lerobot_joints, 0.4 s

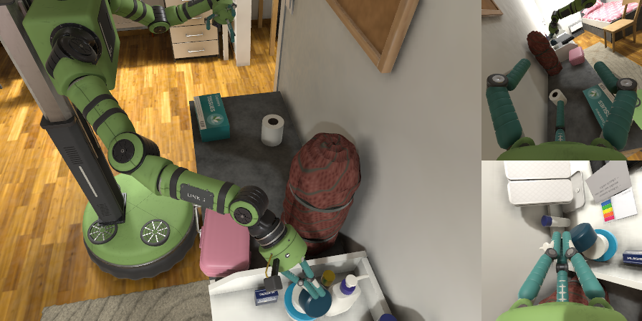R joints 49 60 -25 40 37 -43 -124, 550 -774 199, 52 -59 -61, -85 -33 -40, 5. L joints 37 32 -14 82 -58 89 -65, 490 118 307, -10 -99 -7, -99 10 5, 102. Torso joints 723. Camera 353 -995 895, 11 65 -76, 99 -17 0
{"right_j1.pos": 48.8, "right_j2.pos": 60.3, "right_j3.pos": -24.9, "right_j4.pos": 40.0, "right_j5.pos": 37.1, "right_j6.pos": -42.7, "right_j7.pos": -124.2, "right_grip.pos": 4, "left_j1.pos": 36.5, "left_j2.pos": 31.9, "left_j3.pos": -14.1, "left_j4.pos": 82.5, "left_j5.pos": -57.7, "left_j6.pos": 89.1, "left_j7.pos": -64.9, "left_grip.pos": 100, "t1.pos": 723.4}

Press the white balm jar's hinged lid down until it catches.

{"right_j1.pos": 51.4, "right_j2.pos": 58.6, "right_j3.pos": -25.5, "right_j4.pos": 35.7, "right_j5.pos": 35.8, "right_j6.pos": -39.5, "right_j7.pos": -126.0, "right_grip.pos": 7, "left_j1.pos": 36.6, "left_j2.pos": 31.9, "left_j3.pos": -14.1, "left_j4.pos": 82.4, "left_j5.pos": -57.7, "left_j6.pos": 89.2, "left_j7.pos": -65.0, "left_grip.pos": 100, "t1.pos": 723.4}
